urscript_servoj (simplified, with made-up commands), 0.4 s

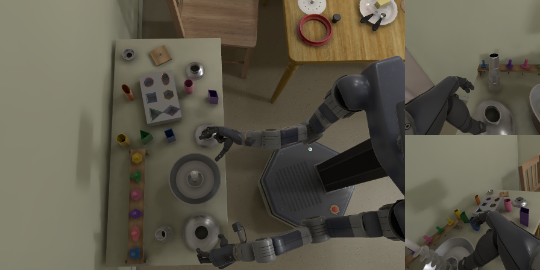R joints -20 13 13 117 147 71 -86, 548 -230 192, 81 24 -54, 27 -96 -1, 87, tips 15 -4 125, 24 97 126, 6 97 126, -10 41 64, -21 39 58. L joints -9 42 5 82 1 -75 29, 658 109 158, 21 -39 -90, -95 -30 -9, 79, tips 15 0 125, 24 -94 125, 7 -94 125, -10 -40 66, -22 -39 60. Torso joints 523. Base. Camera 675 33 1499, -8 -24 -97, -95 31 1
right: servoj([-0.3564, 0.2199, 0.2330, 2.0487, 2.5694, 1.2430, -1.4980])
right: rq_move(25)
right: set_thumb([0.015, -0.004, 0.125])
right: set_index([0.024, 0.097, 0.126])
right: set_middle([0.006, 0.097, 0.126])
right: set_ring([-0.010, 0.041, 0.064])
right: set_little([-0.021, 0.039, 0.058])
left: servoj([-0.1541, 0.7280, 0.0828, 1.4315, 0.0231, -1.3125, 0.5128])
left: rq_move(46)
left: set_thumb([0.015, 0.000, 0.125])
left: set_index([0.024, -0.094, 0.125])
left: set_middle([0.007, -0.094, 0.125])
left: set_ring([-0.010, -0.040, 0.066])
left: set_little([-0.022, -0.039, 0.060])
set_torso([0.523])
set_base([0.000, 0.000, 0.0000])

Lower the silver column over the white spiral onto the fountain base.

right: servoj([-0.2830, 0.0414, 0.2978, 2.1027, 2.5714, 1.2227, -1.4693])
right: rq_move(24)
right: set_index([0.023, 0.097, 0.126])
right: set_middle([0.006, 0.098, 0.126])
right: set_ring([-0.010, 0.040, 0.066])
right: set_little([-0.021, 0.039, 0.060])
left: servoj([-0.1850, 0.7142, 0.1610, 1.3371, 0.0354, -1.0792, 0.7020])
left: rq_move(44)
left: set_index([0.024, -0.093, 0.125])
left: set_ring([-0.010, -0.040, 0.065])
left: set_little([-0.021, -0.039, 0.060])
